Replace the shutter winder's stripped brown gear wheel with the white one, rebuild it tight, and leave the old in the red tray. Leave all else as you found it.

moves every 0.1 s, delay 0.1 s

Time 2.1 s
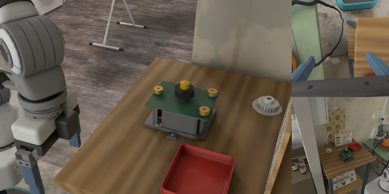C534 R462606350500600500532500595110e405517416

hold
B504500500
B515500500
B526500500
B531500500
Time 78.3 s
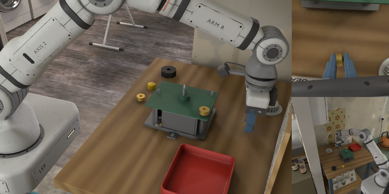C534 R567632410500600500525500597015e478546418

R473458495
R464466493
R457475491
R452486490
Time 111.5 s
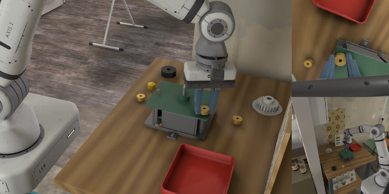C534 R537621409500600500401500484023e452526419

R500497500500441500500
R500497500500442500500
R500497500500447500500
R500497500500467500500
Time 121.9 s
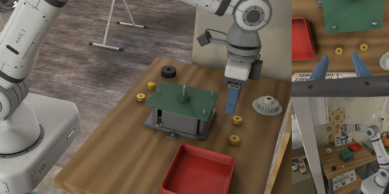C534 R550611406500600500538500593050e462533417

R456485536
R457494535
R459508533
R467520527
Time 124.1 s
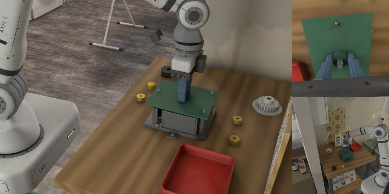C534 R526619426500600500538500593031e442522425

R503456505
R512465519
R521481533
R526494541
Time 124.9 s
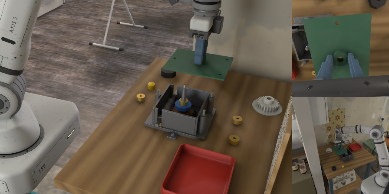C534 R539603447500600500538500593031e450526432

R525517540
R522525536
R518533528
R510542516
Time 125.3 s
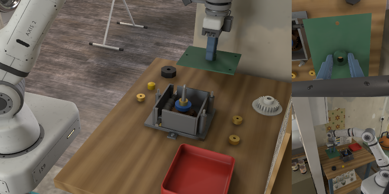C534 R549610464500600500538500593031e462534440

R503547505
R500545501
R500538500
R499526500
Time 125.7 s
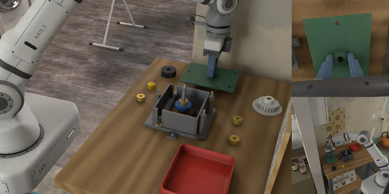C534 R552629468500600500538500593031e469539443

R499515499
R499505499
hold
hold
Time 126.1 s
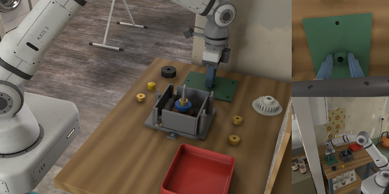C534 R552636468500600500538500593031e471541444

R500500500500500500500
hold
hold
hold
R500499500
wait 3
R500500500500500500519
hold
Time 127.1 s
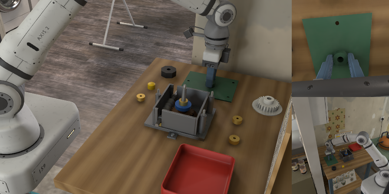C534 R552636468500600500538500593031e471541444

hold
hold
hold
hold
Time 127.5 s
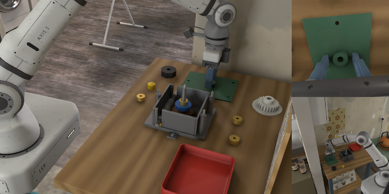C534 R552636468500600500538500593050e471541444

R500499500
R499494500
R498487499
R495473493
R491461485
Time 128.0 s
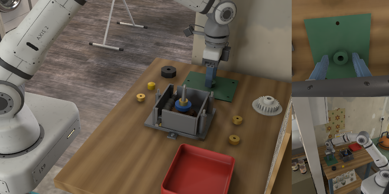C534 R552634468500600500538500593050e470540444

R485458476
R480462469
R478467465
R476470462
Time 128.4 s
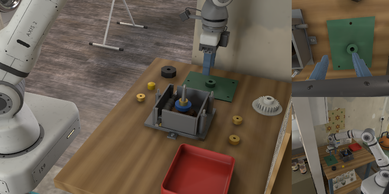C534 R546618459501600500538499593050e460532438

R475475460
R473480459
R472486457
R472492457
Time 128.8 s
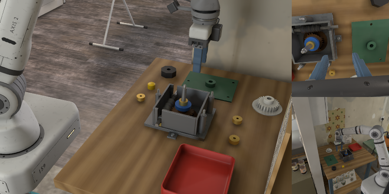C534 R536607442501600501538499593050e447524430

R477502464
R484511474
R492511486
hold
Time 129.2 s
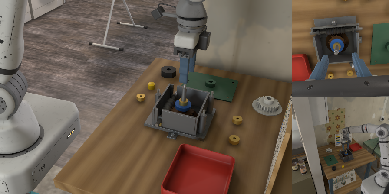C534 R526608426500600501538499593050e438521425

hold
hold
hold
hold
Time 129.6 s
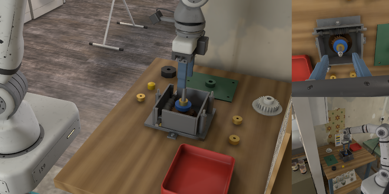C534 R526608426500600500538500593050e438521425

R500520500
R500540500
R499544500
R499533500
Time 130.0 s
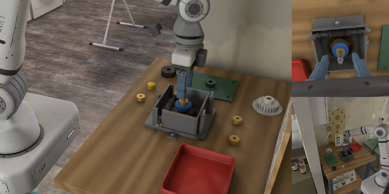C534 R526619426500600500538500593050e441522425

R499517500
R500506500
hold
hold
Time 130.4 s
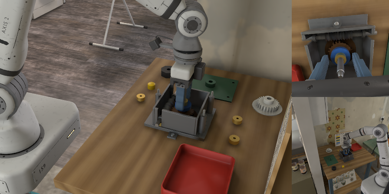C534 R526626426500600500538500593050e444523425

R500500500500500500460
R500500500500500501460
R500499500500500501460
R500499500500500500460
R500500500500500499461
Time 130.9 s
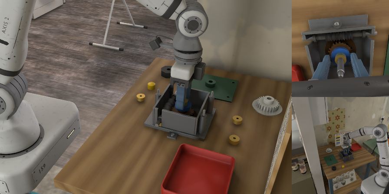C534 R526625426499600500538500593039e444523425

hold
hold
hold
R500498500
R500486500
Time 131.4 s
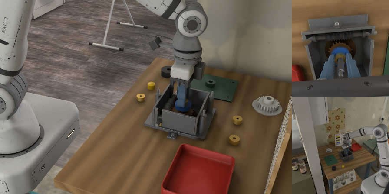C534 R526625426500600500538500593023e444523425

R500472500
R500457500
R498451501
R484461502
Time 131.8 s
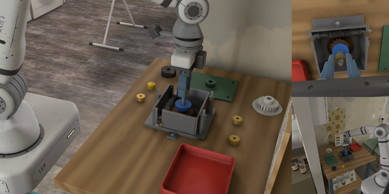C534 R526615426500600500538500593023e440521425

R468478503
R457495503
R453506503
R452513504500500501500
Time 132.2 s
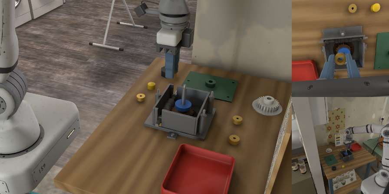C534 R514604427501600500538500593023e426517425

R453515504
R457521504
R463528503
R477538502
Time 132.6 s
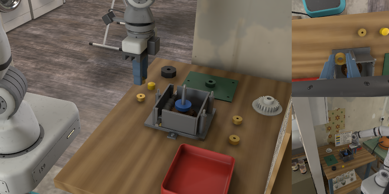C534 R493613429500600500538500593023e408516425

R491544501
R499546500
R500542500
R500531500
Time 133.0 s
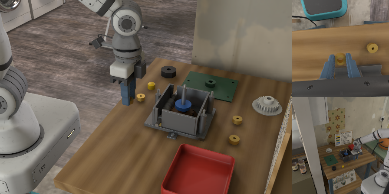C534 R489631429500600500538500593023e417516425

R500520500
R500509500
hold
R500501500
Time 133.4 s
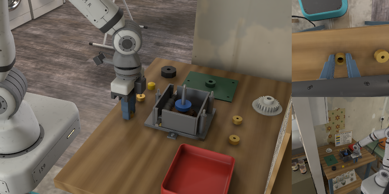C534 R489638429500600500538500593023e421517425

hold
R500500500
hold
hold
hold
R500500500500500500537
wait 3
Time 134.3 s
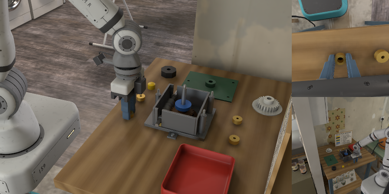C534 R489638429500600500538500593027e421517425

hold
hold
hold
hold
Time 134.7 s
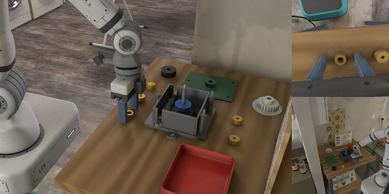C534 R489638429500600500538500593060e421517425

R500499500
R500493500
R500485500
R500469500
R501454499
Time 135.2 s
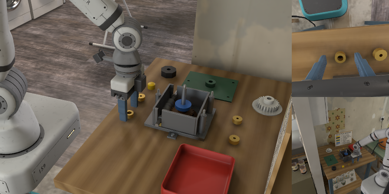C534 R489636429500600500538500593060e419516425

R506447499
R514449499
R530459498
R544470496
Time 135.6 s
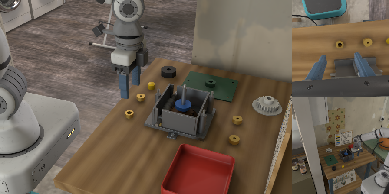C534 R491615429500600500538500593060e409516425

R554482495
R556491496
R553503496
R549516496
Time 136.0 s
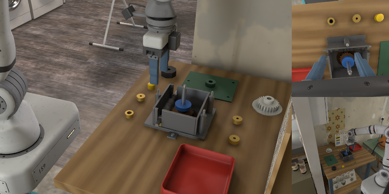C534 R512606427499600500538500593060e425517425

R532533497
R513548499
R501547500
R499535500
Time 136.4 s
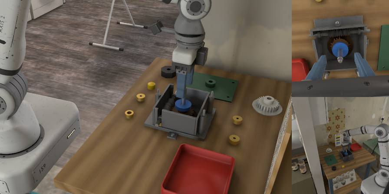C534 R526618426499600500538500593060e442522425

R499519500
R499507500
hold
hold
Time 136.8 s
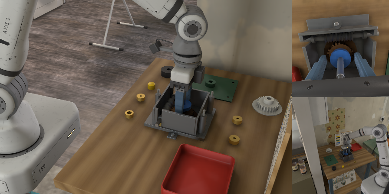C534 R526628426500600500538500593060e446523425

R500500500500500500460
R500500500500500500460
R500500500500500500460
R500499500500500500460
R500499500500500500460
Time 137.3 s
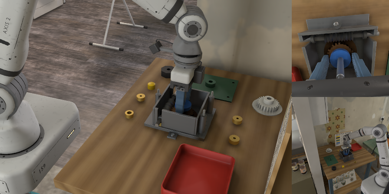C534 R526628426500600500538500593045e446523425

R500500500500500500490
R500497500500500500490
R500489500500500500490
R500479500
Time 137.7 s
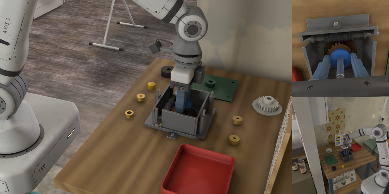C534 R526628426500600500538500593043e445523425

R499469500
R500462500
R500459500
R497463495
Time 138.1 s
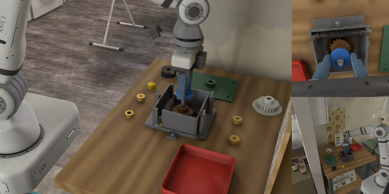C534 R526616426500600500538500593043e440521425

R489473482
R482486468
R477500461
R476511459
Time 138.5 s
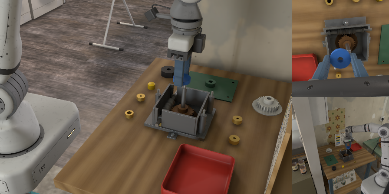C534 R521604419500600500538500593043e433519423

R476519460
R477523461
R479527464
R480531467
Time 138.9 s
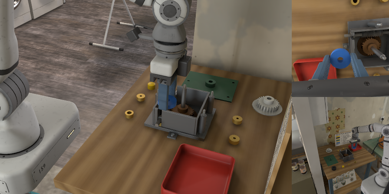C534 R512611402500600501538500593043e428518420

R482536471
R486539476
R491541485
R495537493
